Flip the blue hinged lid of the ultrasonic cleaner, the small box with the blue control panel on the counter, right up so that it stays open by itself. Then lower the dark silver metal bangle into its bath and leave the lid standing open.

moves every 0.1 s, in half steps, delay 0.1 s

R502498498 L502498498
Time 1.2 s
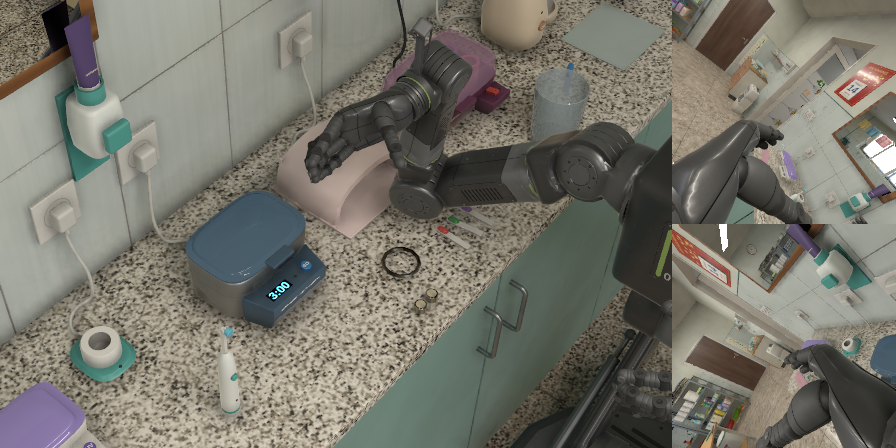C548 R506764518490502401402514510096t515488623i521606624m504606625r487607622l472604602e537837580 L584748432418509557557499582096t515512623i521394624m504394625r487393622l472396602e663813398

R504492500 L504494500
R504482500e500486496 L504482502e502486504
R506466502e502472494 L506466502e504472508
R506452502500500502500e504458494 L506452502e508458512
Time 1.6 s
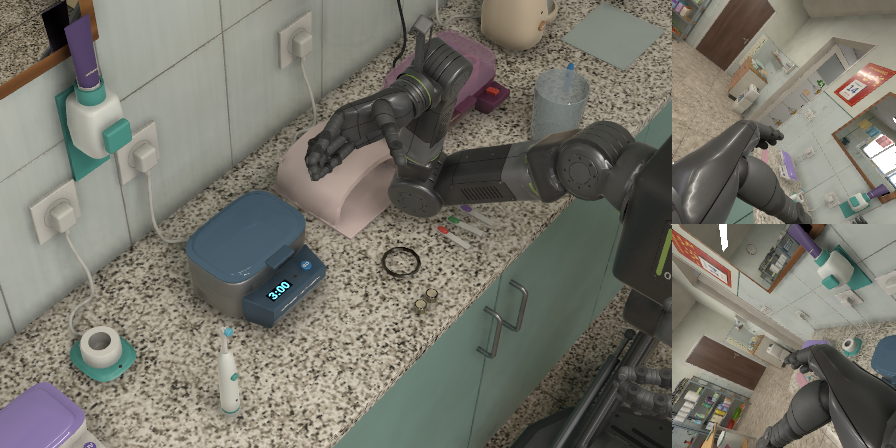C548 R506762518490502401402515510096t515488623i521606624m504606625r487607622l472604602e536835580 L584746432418509557557499582096t515512623i521394624m504394625r487393622l472396602e663812398

R504442502e502448500 L506444500e506450510
R502436500e498440502 L504438500500500502500e504442510
R502444498e500446500 L502444498e504448510
R502450498e504452498 L500452498e506454510
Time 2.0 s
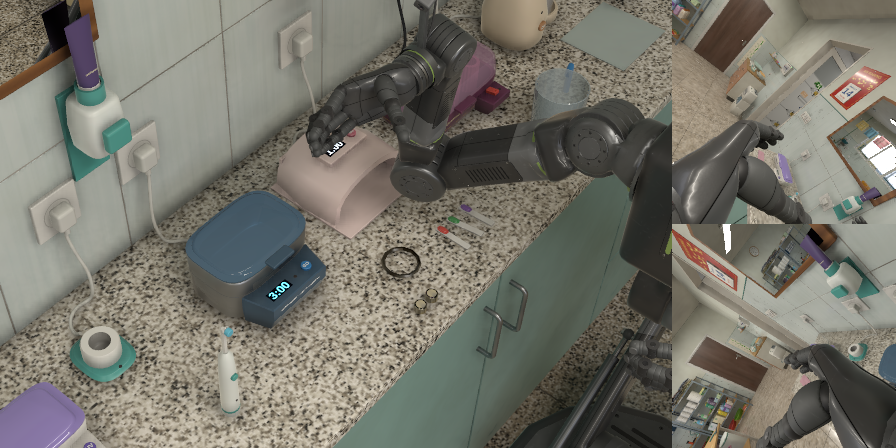C548 R506751519490502401401514510096t515488623i521606624m504606625r487607622l472604602e536825579 L585734433418508557557500582096t515512623i521394624m504394625r487393622l472396602e664802400

R502452496e504454498 L500452496e504454510
R502450498e504454498 L502452496e504454508
R502454498e504456498 L502456496e504456508
R502456498e504458496 L502458498e504458508
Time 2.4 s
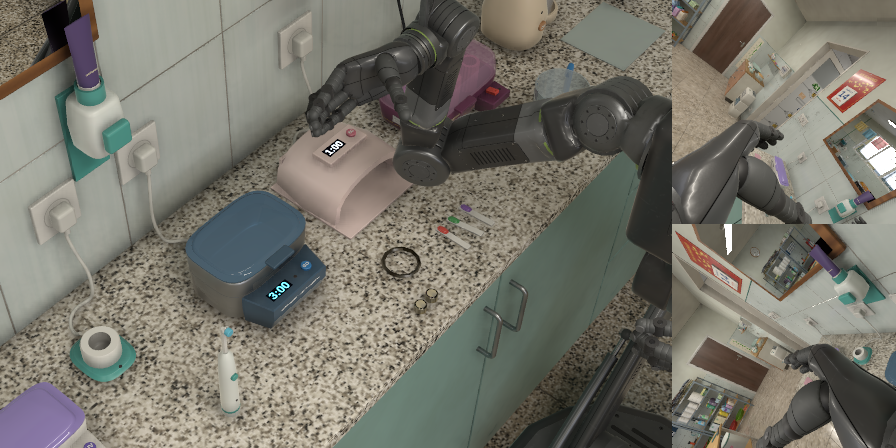C548 R506742519490502401401514510096t515488623i521606624m504606625r487607622l472604602e537816579 L585725433418508557557500582096t515512623i521394624m504394625r487393622l472396602e665793401

R500456496e504458496 L502458498e504458506
R500456496e502458496 L502456498500500498500e502456506
R502456496e502458496 L502458496e502458506
R502460498e504464492 L502462496e502464506
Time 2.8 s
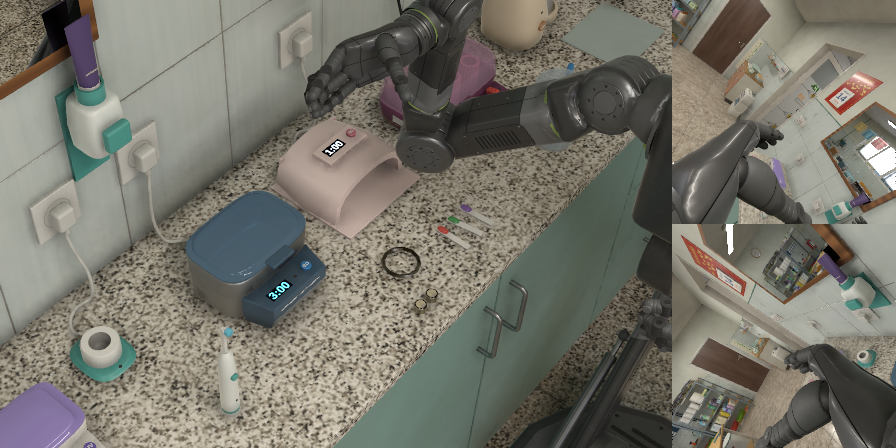C548 R506733518490502401401514510096t515488623i521606624m504606625r487607622l472604602e537808578 L585717433418509557557500582096t515512623i521394624m504394625r487393622l472396602e666785403

R502470498e508472490 L502472496e506474508
R502484498e508486490
Re504496494
L502498498
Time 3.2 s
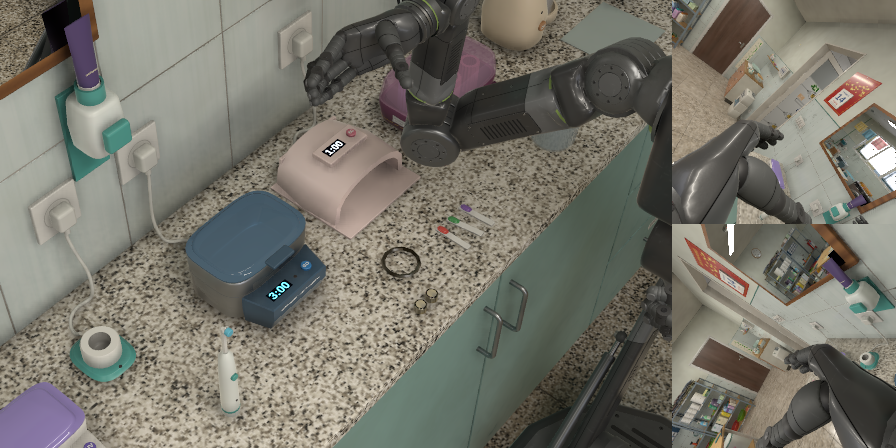C548 R506729518490502401402514510096t515488623i521606624m504606625r487607622l472604602e539802576 L585713432418509557557499582096t515512623i521394624m504394625r487393622l472396602e667779404

R502496500500500500500
hold
hold
R504496498m500499500
Ri498500500m500488501r500494501l500499500
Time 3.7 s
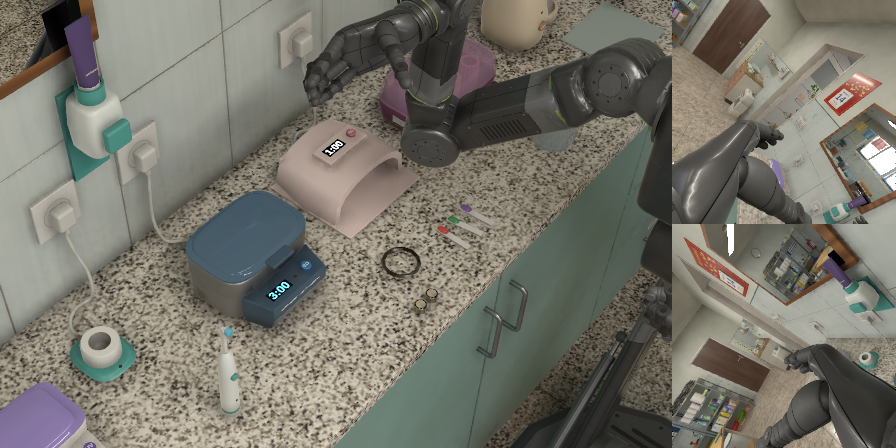C548 R506729518490502401402514510096t515488623i521606624m504606625r487607622l472604602e539802576 L584713432418509557557499582096t515512623i521394624m504394625r487393622l472396602e667779404

Ri496500500m500457488r500467498l502482507
Ri495500500m502442464r502438474l505451500
Rm502455454r502444453l507437475
Ri498500500m502480465r503468451l505456455
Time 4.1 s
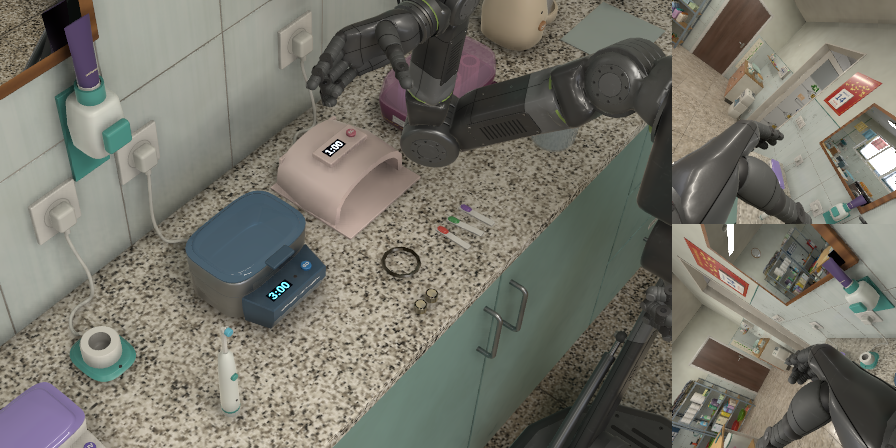C548 R506729518490502401402514510082t515488623i517606624m504564613r487571618l474583609e539802576 L584713432418509557557499582096t515512623i521394624m504394625r487393622l472396602e667779404

Rl503483458
Rm500498493r500499491l500499479
Rm500499495r501500498l501500496
R502498498r501500498l501500498
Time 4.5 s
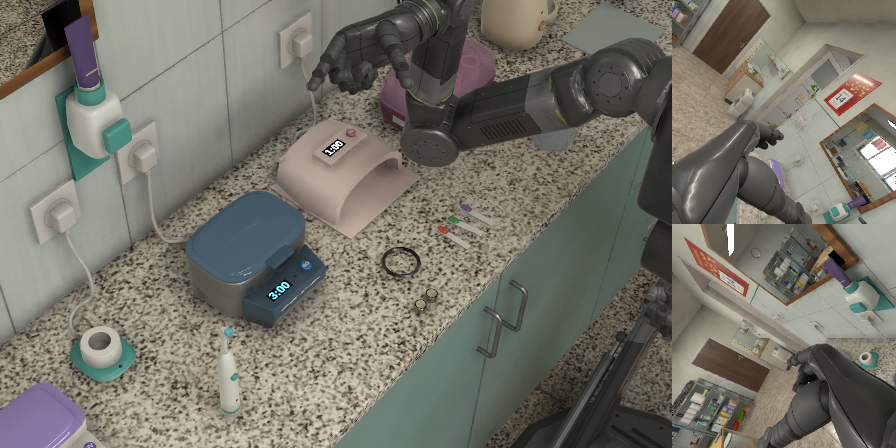C548 R506729518490502401402514510072t515488623i516605624m506544578r490539570l478538562e539802576 L584713432418509557557499582096t515512623i521394624m504394625r487393622l472396602e667779404

R500502496502502498500
R494508490506504498500r500500498
R486516484510506498500
R478526476516508496500r500501499l500501499
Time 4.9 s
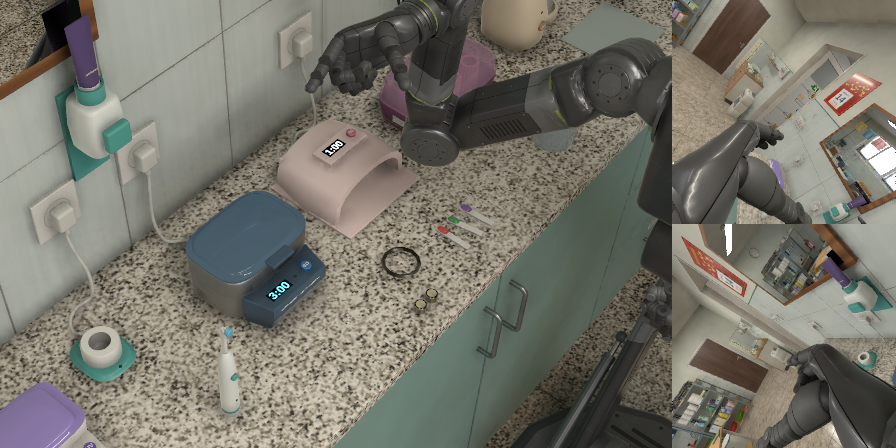C548 R505730517489504401402515512072t515488623i516605624m506543574r491539568l479538560e539802577 L584713432418509557557499582096t515512623i521394624m504394625r487393622l472396602e667779404

R470536470520512494500
R464546466524516494500r500501499e496486512
R462556464528518496500e496486512
R460568464534520498500e496484516
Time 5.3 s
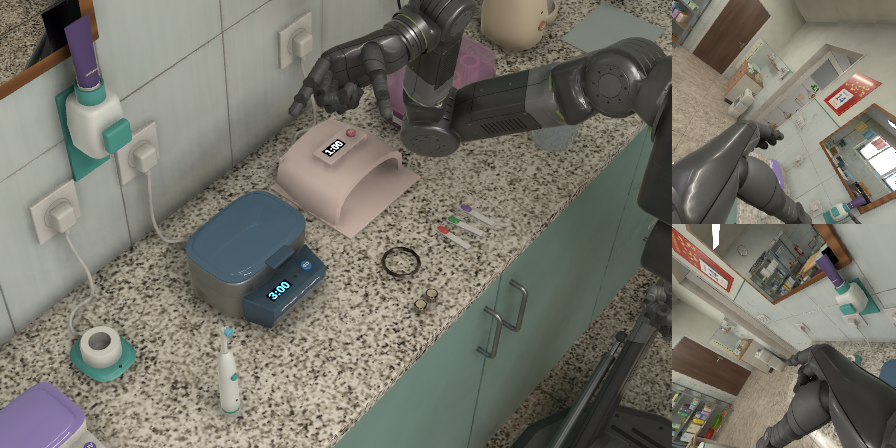C548 R499737512482516403403516521072t515488623i516605624m506543574r491540567l479539559e538800579 L584713432418509557557499582096t515512623i521394624m504394625r487393622l472396602e667779404

R458578466538522500500e496480520
R456588470542524502500
R458596476546524504500
R460602484550526508500e496472524
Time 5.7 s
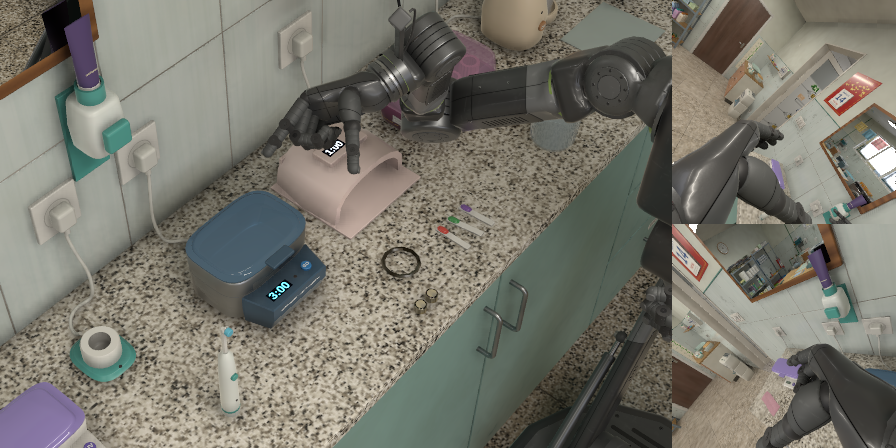C548 R489753506469539413408510537072t515488623i516605624m506543574r491540567l479539559e537797583 L584713432418509557557499582096t515512623i521394624m504394625r487393622l472396602e667779404

R464604492552524512500e496470526
R470606502554522516500e496470526
R478608512554520520500e498474526
R484602520554516524500e498472524
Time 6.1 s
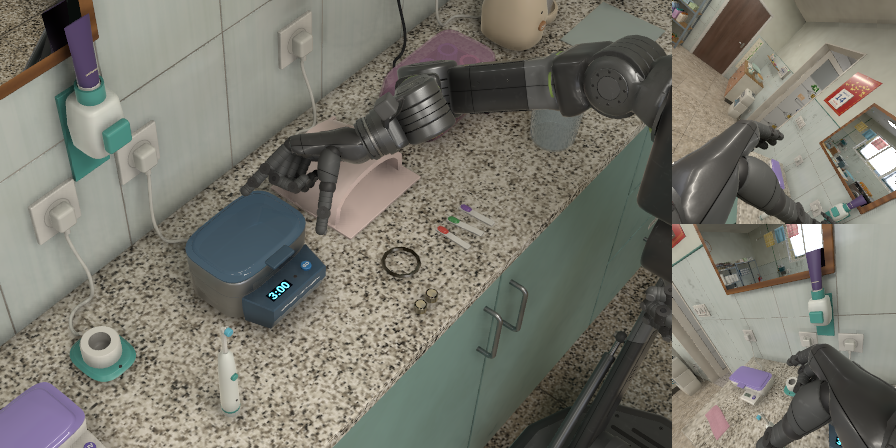C548 R481775505453562437415488551072t515488623i516605624m506543574r491540567l479539559e537792587 L584713432418509557557499582096t515512623i521394624m504394625r487393622l472396602e667779404

R490598526556512526500e498470524 L504498500
R496590532554508528500e498470522
R502584534552502528500e500470522
R508576536550498528500e500472520
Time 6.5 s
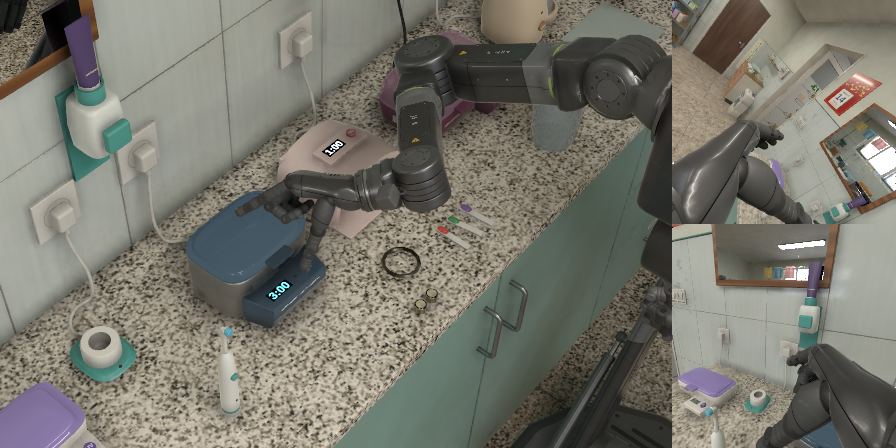C548 R478795511437571467425455548072t515488623i516605624m506543574r491540567l479539559e537786592 L584713432418509557557499582096t515512623i521394624m504394625r487393622l472396602e667779404

R514570538548494528500e500472518
R518564538544492526500e500474518
R520554536538490524500e502478516
R522546532534488520500e502478514
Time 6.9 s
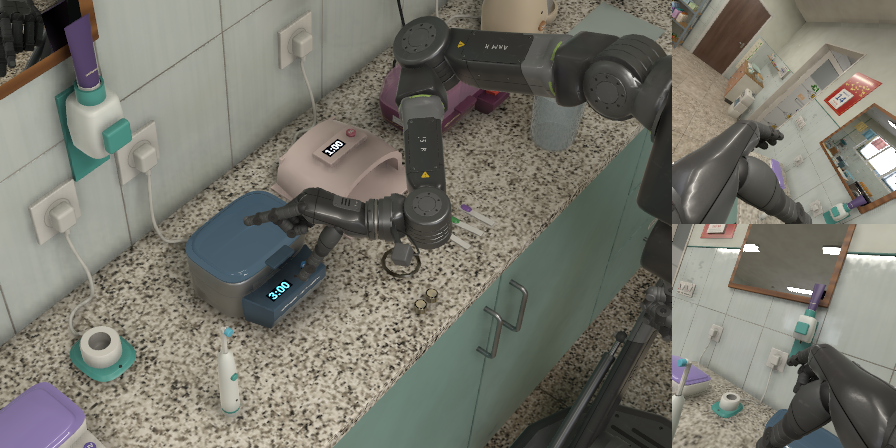C548 R479809520425565487434429527072t515488623i516605624m506543574r491540567l479539559e537781596 L584713432418509557557499582096t515512623i521394624m504394625r487393622l472396602e667779404

R522540530530488516500e502480512
R522534526526488514500e500482510
R520528522520488510500e500484508
R516518516516490508500e500488504
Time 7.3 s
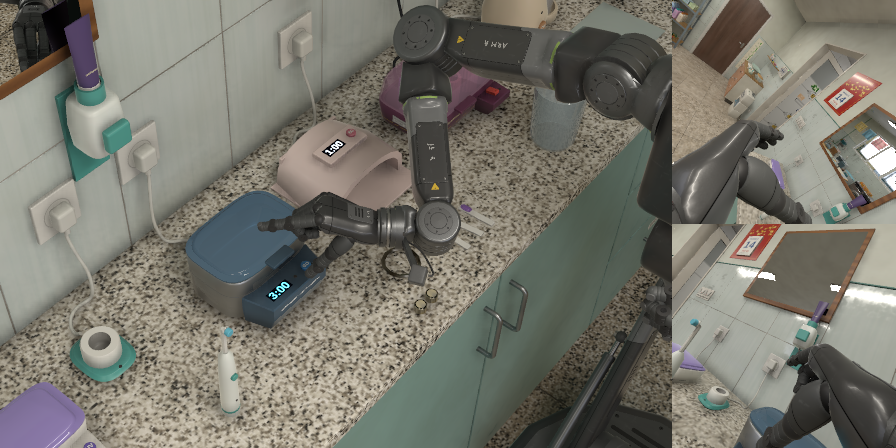C548 R483818526418557494442419506072t515488623i516605624m506543574r491540567l479539559e537777599 L584713432418509557557499582096t515512623i521394624m504394625r487393622l472396602e667779404

R512510510510494506500
hold
R504502500502500500500
hold
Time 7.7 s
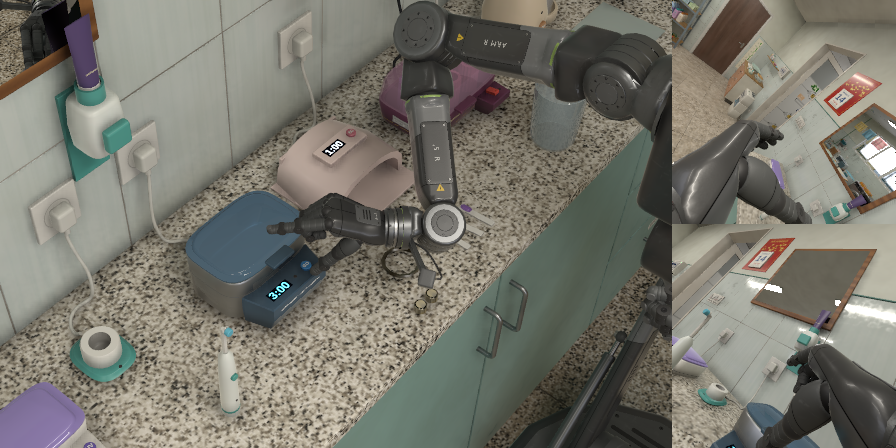C548 R485821528416554494446416497072t515488623i516605624m506543574r491540567l479539559e537775599 L584713432418509557557499582096t515512623i521394624m504394625r487393622l472396602e667779404

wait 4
R502496498
R504494498
hold
hold
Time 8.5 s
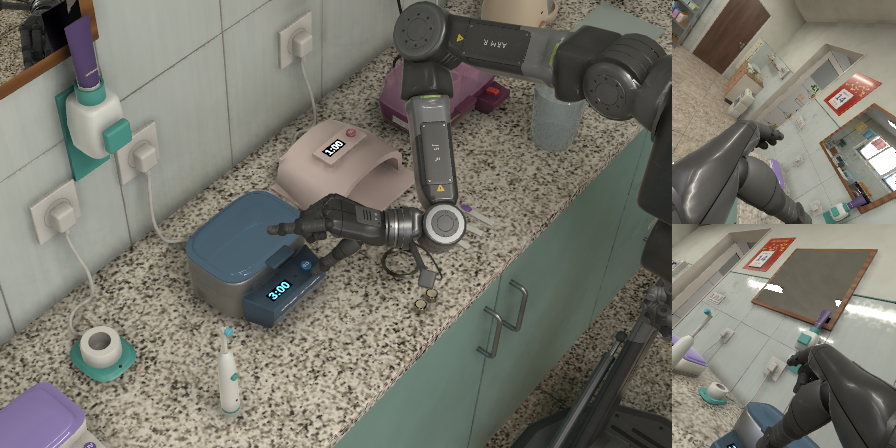C548 R485821528416555495446416497072t515488623i516605624m506543574r491540567l479539559e537775599 L584713432418509557557499582096t515512623i521394624m504394625r487393622l472396602e667779404

hold
R488514508
R474530516
R464538524
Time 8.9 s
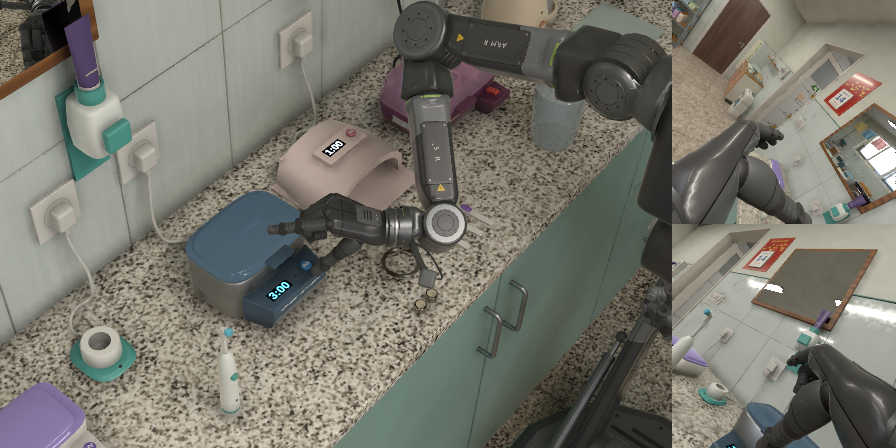C548 R484821529416555495446416497072t515488623i516605624m506543574r491540567l479539559e537775599 L584713432418509557557499582096t515512623i521394624m504394625r487393622l472396602e667779404

R462532526
R466522526
R472512522
R476504518
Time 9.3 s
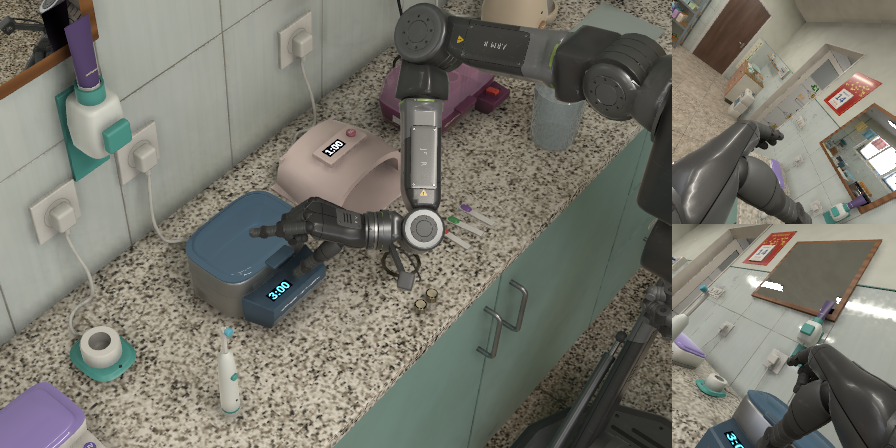C548 R477828534416554495446416497072t515488623i516605624m506543574r491540567l479539559e538776600 L584713432418509557557499582096t515512623i521394624m504394625r487393622l472396602e667779404

R480498516
R488488512
R494476506
R498466502
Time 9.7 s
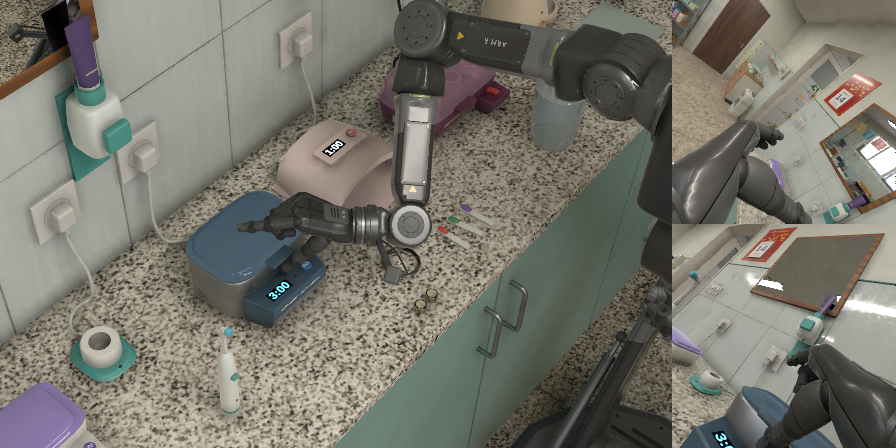C548 R473828537416555495446416497072t515487623i516605624m506543574r491540567l479539559e537774600 L584713432418509557557499582096t515512623i521394624m504394625r487393622l472396602e667779404

R498458502
R496450506
R490440510500498502500t499502501
R482426516500498504500t498503501
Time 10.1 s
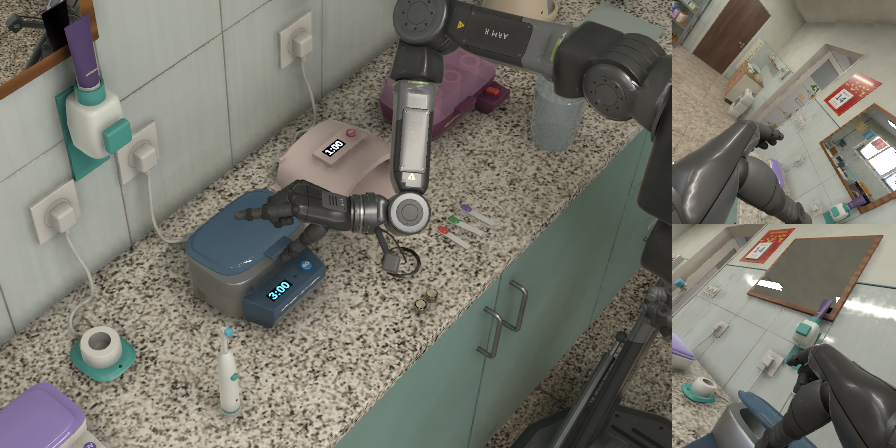C548 R472821538416555495446416497073t516486622i516605624m506543574r491540567l479539559e536767601 L584713432418509557557499582096t515512623i521394624m504394625r487393622l472396602e667779404

R476418524500500506500
R468416530500500508500t497504501
R460420536500500508500
R454426542500500508500
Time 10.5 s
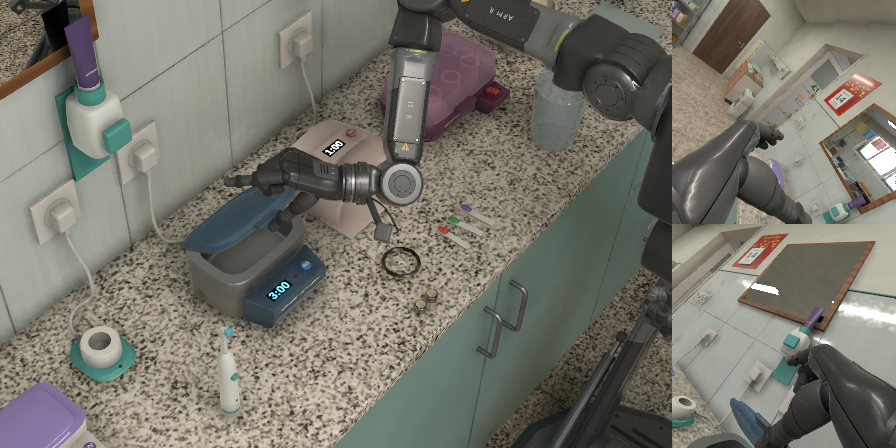C548 R467807542415552494448414497072t516487623i516605624m506543574r491540567l479539559e536751602 L585713432418509557557499582096t515512623i521394624m504394625r487393622l472396602e667779404

R448432548500500510500t498502501
R442444554500500510500
R440456556500500510500
R440470556500500508500
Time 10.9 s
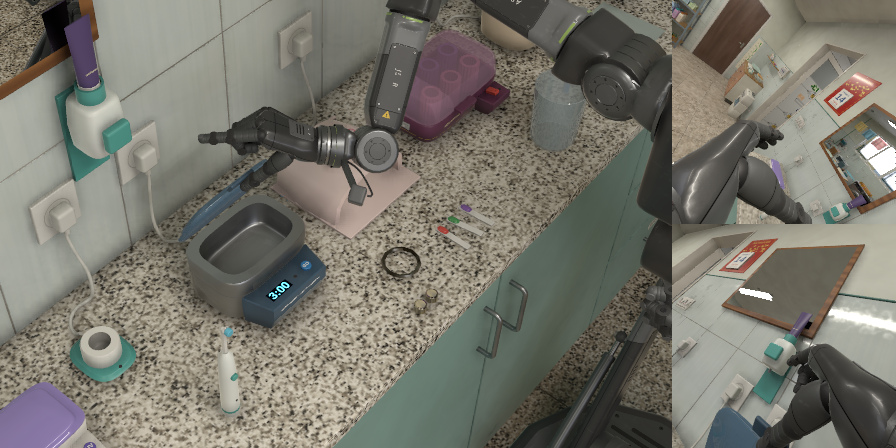C548 R457794551412547494453412497071t515488623i516605624m506543574r491540567l479539559e538738602 L584713432418509557557499582096t515512623i521394624m504394625r487393622l472396602e667779404

R444480552500500506500
R454490542500500506500t499501500
R464496532
R476502524500500504500t499500500
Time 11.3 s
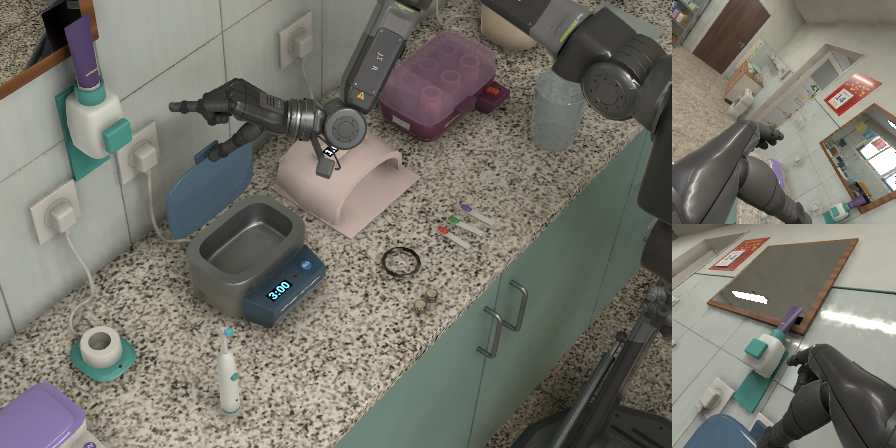C548 R446790561410543493457410497071t515489623i516605624m506543574r491540567l479539559e538735602 L584713432418509557557499582096t515512623i521394624m504394625r487393622l472396602e667779404

R482502518
R490500510
hold
R502498500t499500500
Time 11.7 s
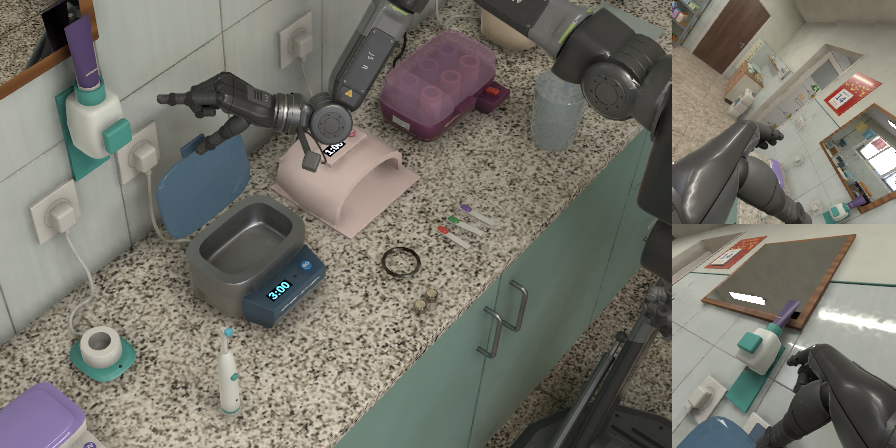C548 R441790565409541493459409497071t515488623i516605624m506543574r491540567l479539559e538738602 L584713432418509557557499582096t515512623i521394624m504394625r487393622l472396602e667779404

hold
hold
R522500486502500498500t500505501i499495501
R546502470502498494500t500511501i499489501
R574506460504494484500t501511501i500489501
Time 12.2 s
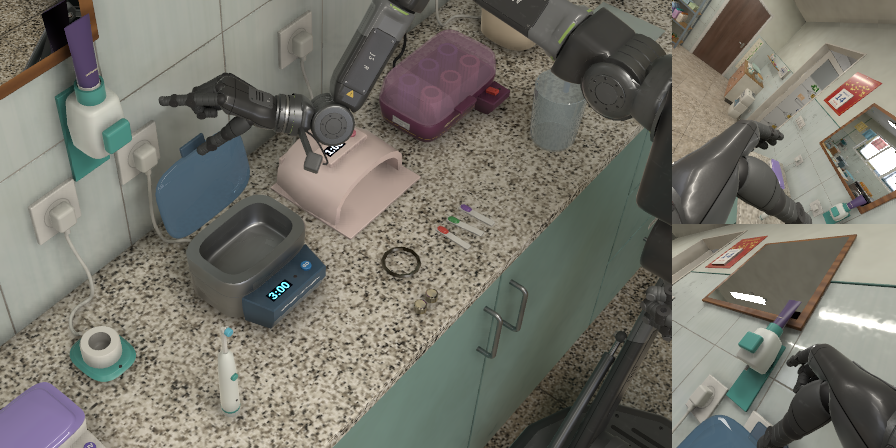C548 R444791564410542494458409497067t514491624i515602625m506543574r491540567l479539559e538737602 L584713432418509557557499582096t515512623i521394624m504394625r487393622l472396602e667779404

R590510460508492474500t501510500i500487496
R602520464510490466500t500510494i500487488
R608530470510488462500t500512487i501486483e522428484
R610540478510488462500t500512483i501490487e520436482
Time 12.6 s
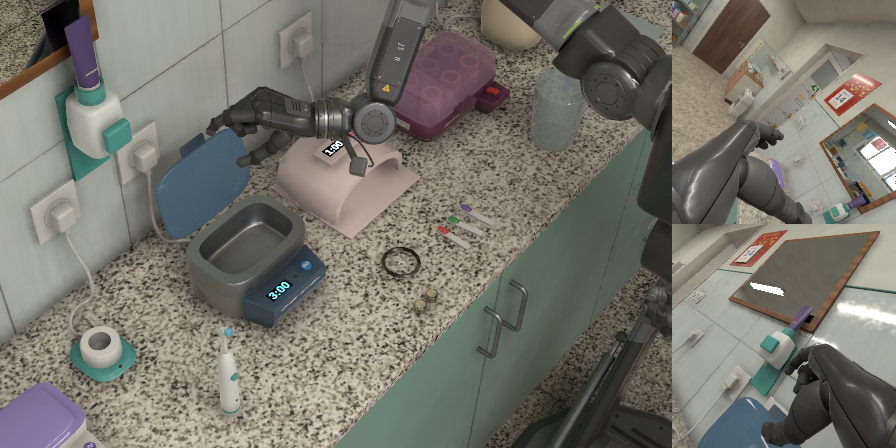C548 R461795556419558491443418490042t515506622i515583617m506543574r491540567l479539559e541727601 L585713432418509557557499582096t515512623i521394624m504394625r487393622l472396602e667779404

R608546484510488462500t501509487i502490494e516448482
R604552490510488462500t501511493i501490498e514460486
R602556492510488462500t501510498i500495500e508470486
R600562494510488462500t501511500i500495500e502482488
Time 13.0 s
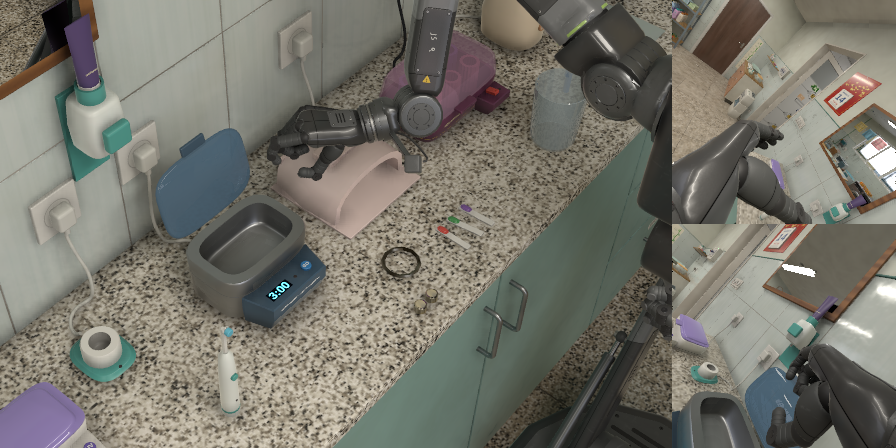C548 R482805553436576490426436480022t516520607i517570608m506543574r491540567l479539559e544717598 L585713432418509557557500582096t515512623i521394624m504394625r487393622l472396602e667779404

R596566496510488462500t500501500i500498500e496492488
R590572500510488462500t500501498i501493497m500500498r499500498l500500499e492504490
R586580502510488462500t500497500i500497500m500501500r499500499l500500501e486516494
R578586502510488462500t501503500m500500501l500500501e480530498
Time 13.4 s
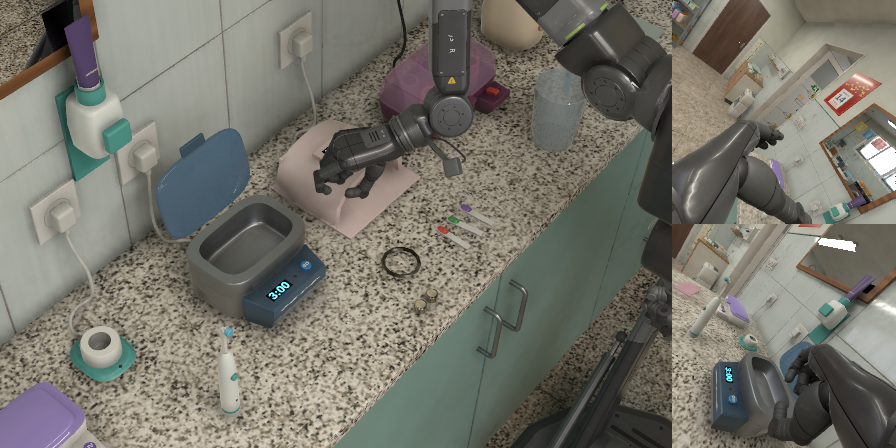C548 R501819553458590491414457470014t517525606i518565607m506543573r490540566l479539559e544715596 L585713432418509557557499582096t515512623i521394624m504394625r487393622l472396602e667779404

R572592502510488464500i500501501e474542500
R562598502510488464500t501506498i501494498m500500499r500500499l500500499e472554504
R552604502510490464500t500501500i500499500m500501500r501500500l500499500e472566506
R538602502510492468500t500502499i500498499
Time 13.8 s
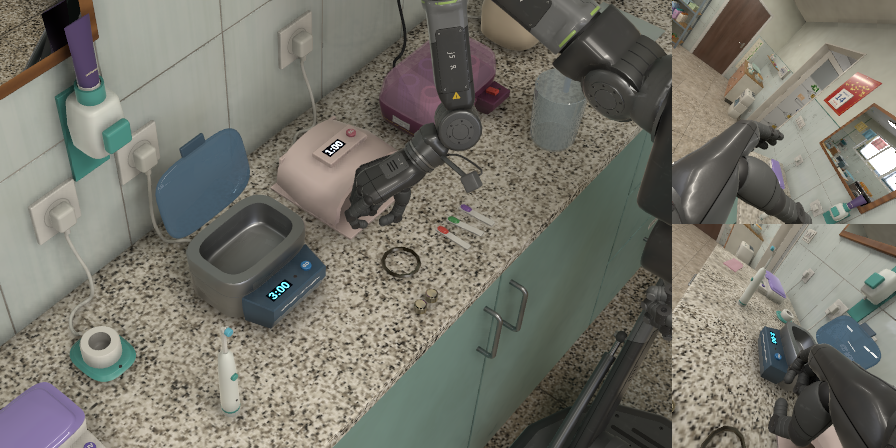C548 R515838554482598495410481461009t518529606i518563607m506543573r490540565l479539559e539723596 L585713432418509557557499582096t515512623i521394624m504394625r487393622l472396602e667779404

R528598502508492474500t500499501i500503501m500500501r500500501
R516582500504494484500i500502500
R508562500
R504534500
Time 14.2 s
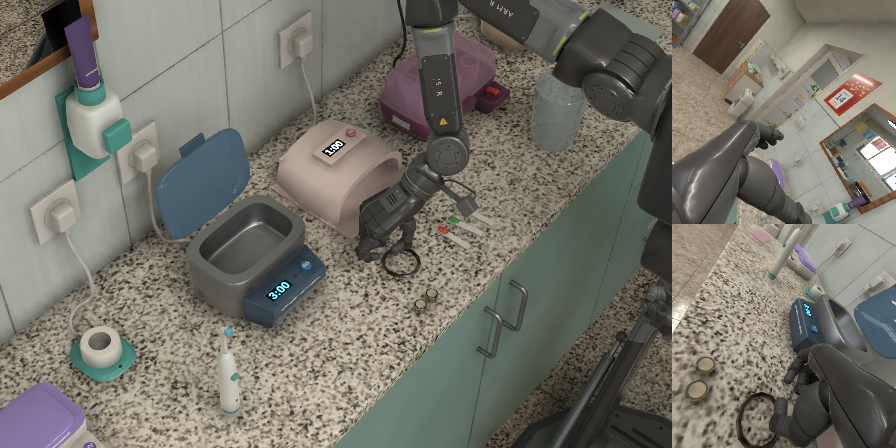C548 R521856554497600499410497457010t518529606i518565608m506543574r490540566l478538560e536738599 L584713432418509557557499582096t515512623i521394624m504394625r487393622l472396602e667779404

hold
hold
hold
hold
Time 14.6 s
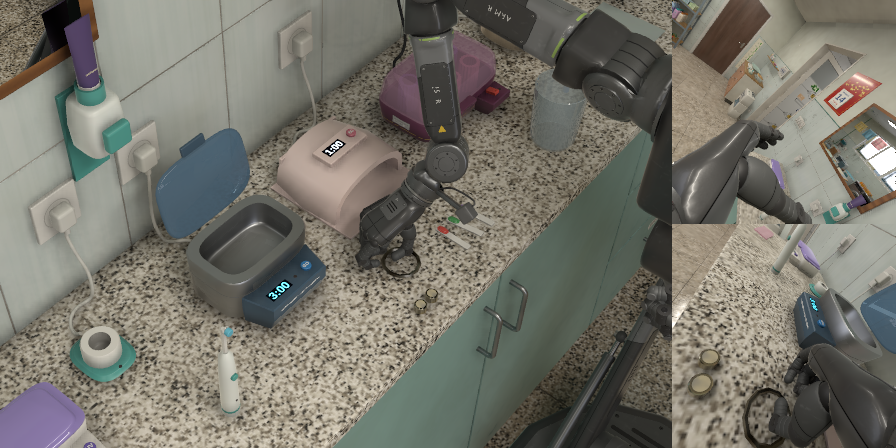C548 R521859555497600499410497457011t518529606i518565607m506543574r490540566l478538560e535743600 L585713432418509557557499582096t515512623i521394624m504394625r487393622l472396602e667779404

hold
hold
R500498498
hold
R500498498
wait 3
R500500498
R500504498
R500508498
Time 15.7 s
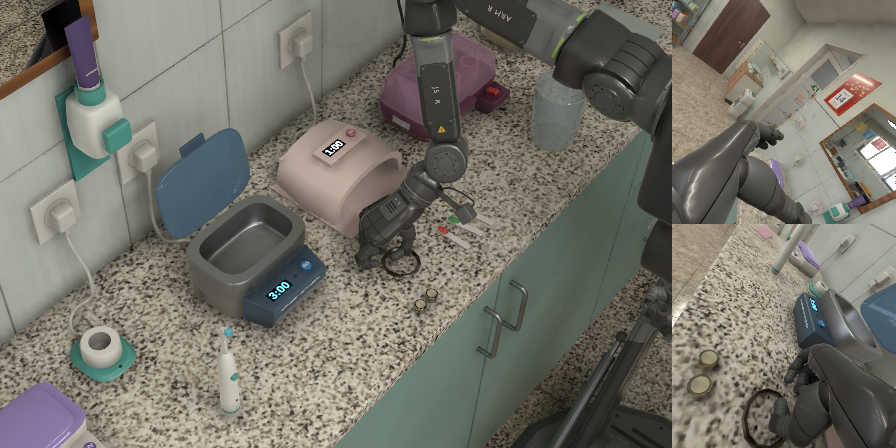C548 R520859554497600499410497457011t518529606i518565607m506543574r490540566l478538560e535743600 L585713432418509557557499582096t515512623i521394624m504394625r487393622l472396602e667779404

R500508500
R502508500
R502506500
R502506498
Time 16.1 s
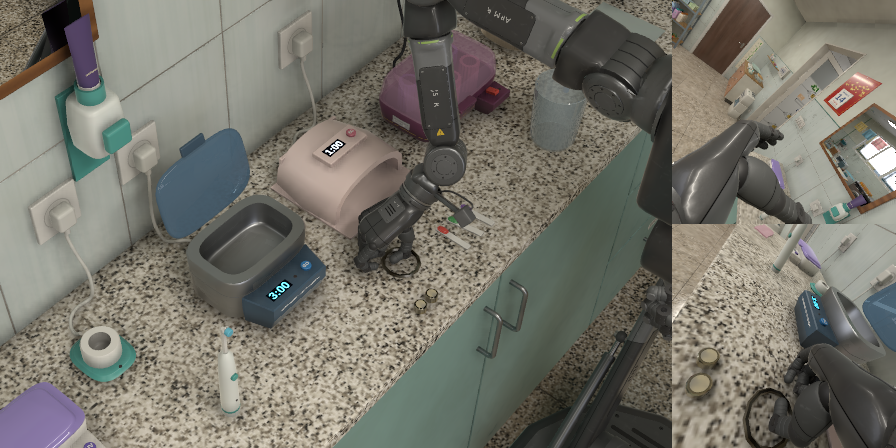C548 R520861554497600499410497457011t518529606i518565607m506543574r490540566l478538560e535745601 L585713432418509557557499582096t515512623i521394624m504394625r487393622l472396602e667779404

R500504498
R502504498
R502504500
R502504500
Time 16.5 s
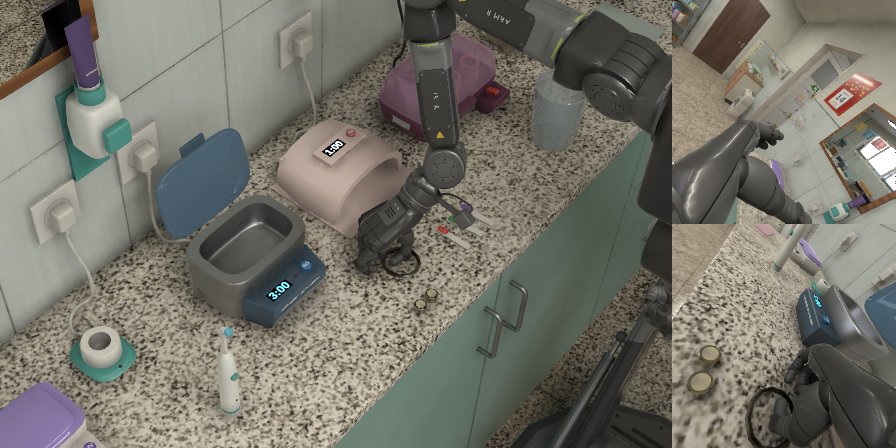C548 R520863554497600499410497457011t518529606i518565607m506543574r490540566l478538560e536746601 L585713432418509557557499582096t515512623i521394624m504394625r487393622l472396602e667779404

R502504500
R502504498
R500498498
hold
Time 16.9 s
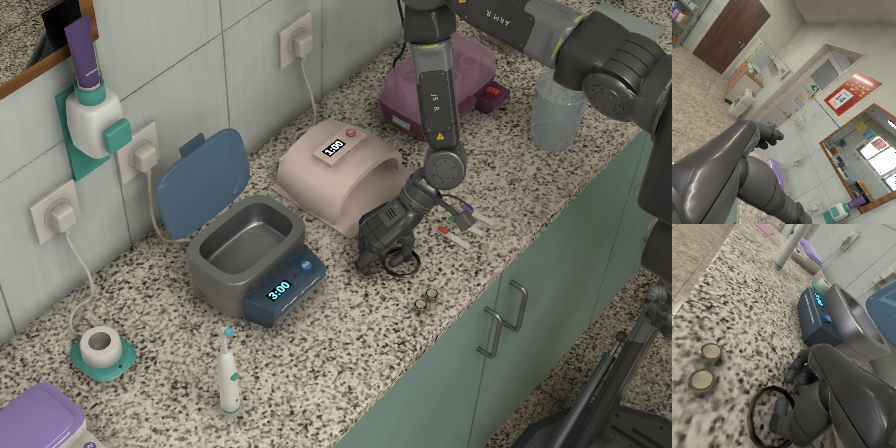C548 R520864554497600499410497457010t517529606i518565607m506543574r490540566l478538560e536747602 L585713432418509557557500582096t515512623i521394624m504394625r487393622l472396602e667779404

hold
hold
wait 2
Rt500504500i500496500
Rt500505500
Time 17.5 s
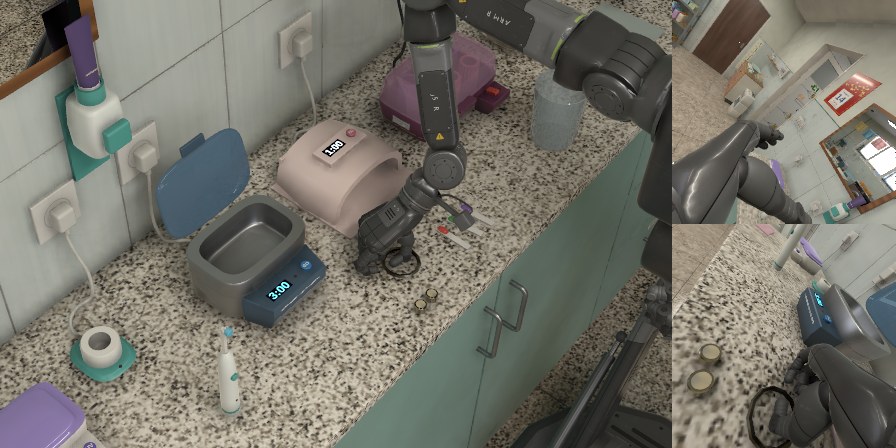C548 R520863554497600499410497457011t518529606i518565607m506543574r490540566l478538560e536747601 L585713432418509557557500582096t515512623i521394624m504394625r487393622l472396602e667779404

Ri500495500
Ri500495500
hold
Rt500501500i501495500
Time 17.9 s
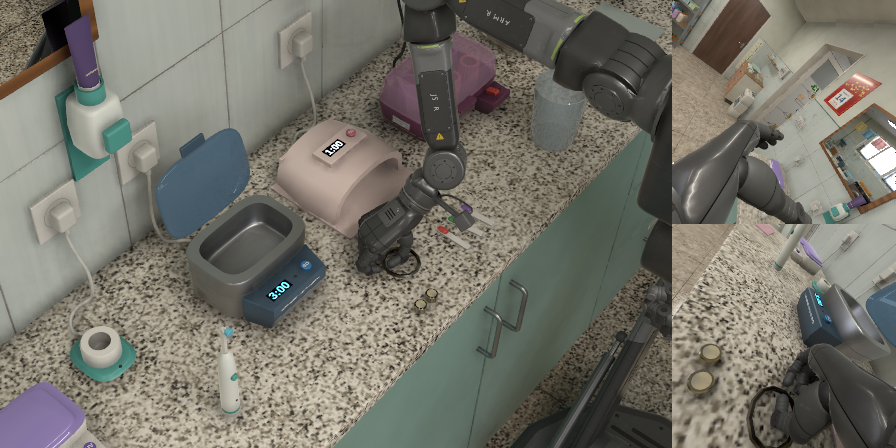C548 R520863554497600499410497457003t518533606i518560608m506543574r490540566l478538560e536747601 L585713432418509557557499582096t515512623i521394624m504394625r487393622l472396602e667779404

Rt500502500i501495500
Rt500503500i501495500
R502500500t500503500i500495500
Rt500503500i500498500
R502502500t500500499i500498499
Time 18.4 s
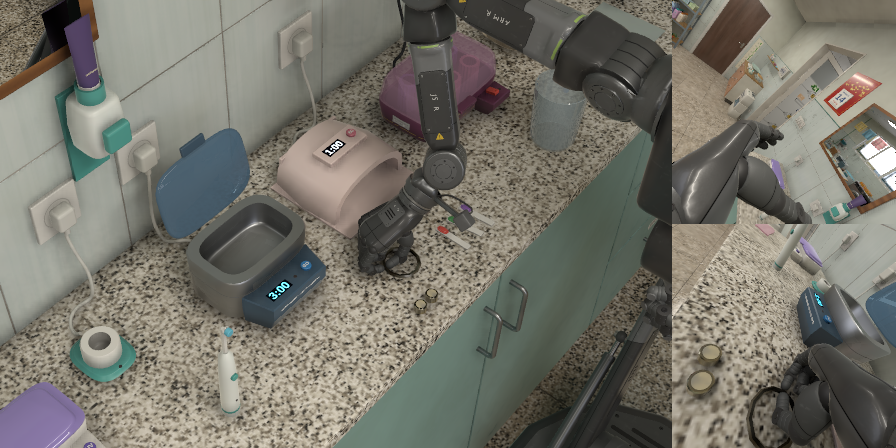C548 R520863554497600499410497457000t517536607i519554608m506543574r490540566l478538560e536747601 L585713432418509557557499582096t515512623i521394624m504394625r487393622l472396602e667779404

Rt501502498i501497498m500500498r500500498l501501498
Rm500500497r500500497l501500497
Rt500504499i500496499m500500497
Rm500500497r500500497l500500497
Rm500500497
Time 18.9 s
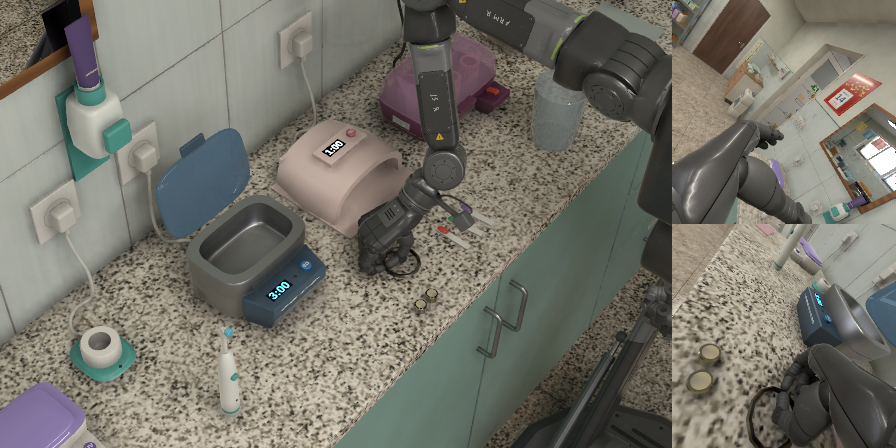C548 R520864554497600498410497457000t518536606i519553607m506543571r490540564l479539557e536747602 L584713432418509557557499582096t515512623i521394624m504394625r487393622l472396602e667779404

Rt501504498i501496498r500501498l500501498
R500498500t501505498i501495498m500500497r500501498l500501498
R502490500t501506497i501494497r500501498
R502478498
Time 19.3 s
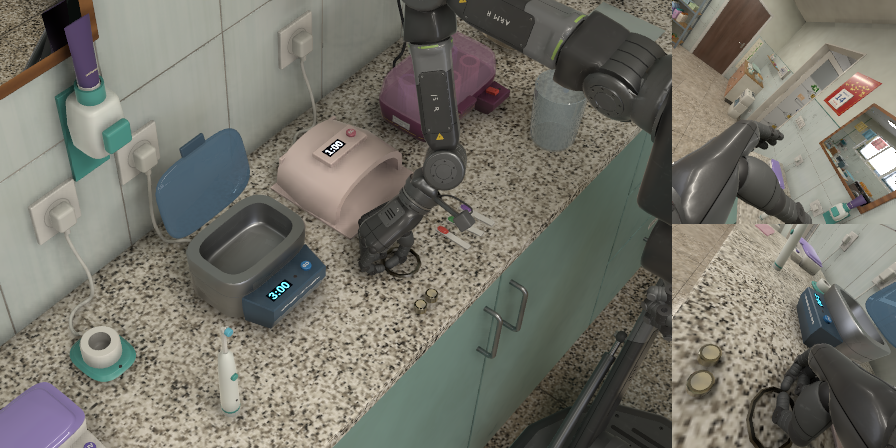C548 R520863554497600499410497457000t518536606i519553608m506543568r490541561l479540555e536747602 L585713432418509557557499582096t515512623i521394624m504394625r487393622l472396602e667779404

R502460498t500508496i501493496m500501498r500501497l500501498
R500442498502498500500
R496424498502492500500m500501497l500501498
R490410496500484500500t501508496r500501498
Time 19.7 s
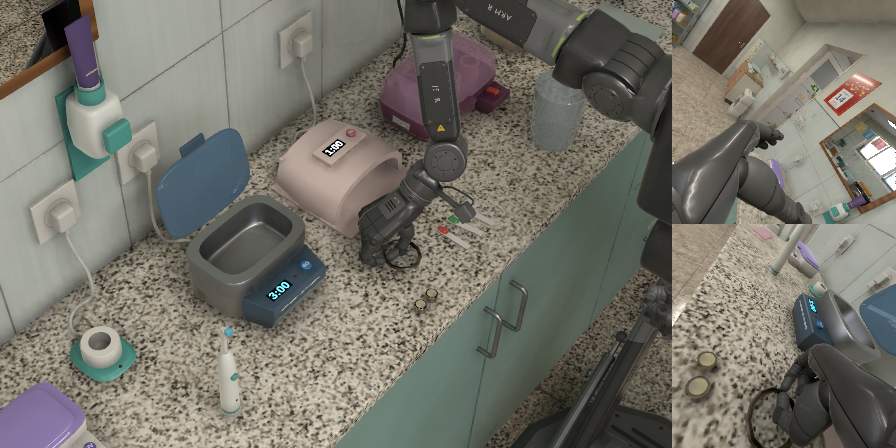C548 R520857554497600499410497457000t517536606i519553608m506544565r490542558l478541553e536740600 L584713432418509557557499582096t515512623i521394624m504394625r487393622l472396602e667779404

R476402496500476498500
R458400494500474498500
R438410492500474498500
R420424490500474500500
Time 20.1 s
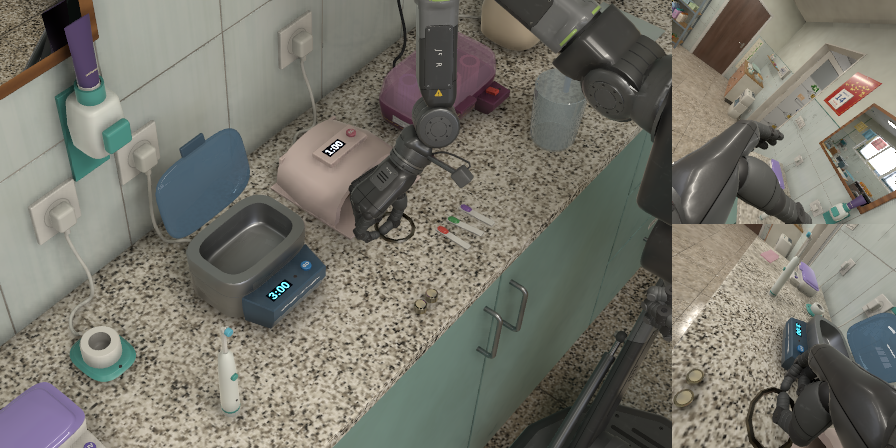C548 R515839554498600499417498445000t517536606i519553608m506545563r490542556l478541551e541719596 L585713432418509557557499582096t515512623i521394624m504394625r487393622l472396602e667779404

R404442490500472500500
R396456488500472500500
R392474488500474500500
R390484488500474500500
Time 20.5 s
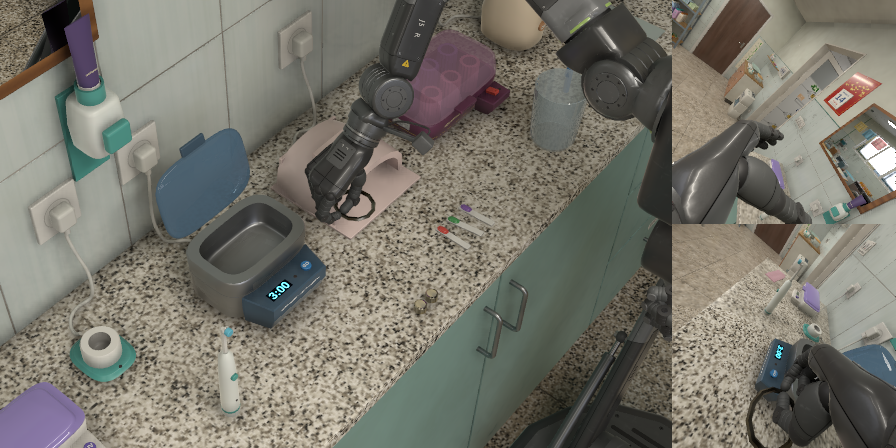C548 R498827552498600499428498431000t517536606i519553608m506545563r490542556l478541551e548717602 L585713432418509557557499582096t515512623i521394624m504394625r487393622l472396602e667779404

R392498486500474500500
R396508486500474500500
R410522488500480500500
R424532490500486500500
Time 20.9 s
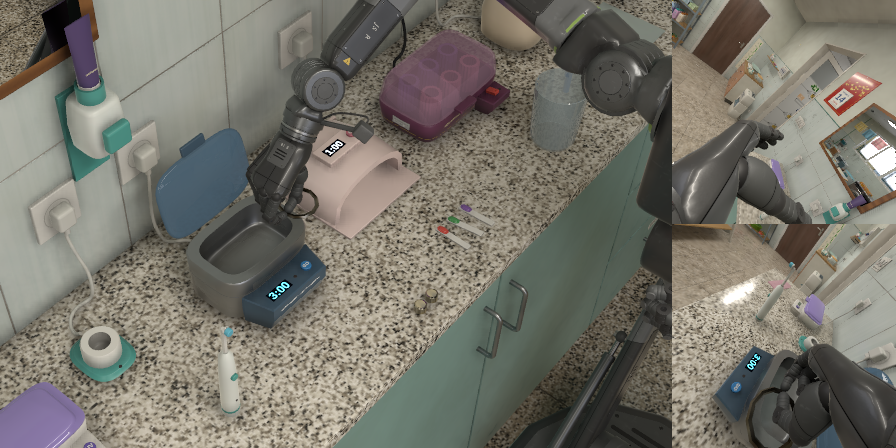C548 R477827550499600498441498419000t517536606i519553608m506545563r490542556l478541551e543737608 L584713432418509557557500582096t515512623i521394624m504394625r487393622l472396602e667779404

R448540492
R472540496
R490528498
hold
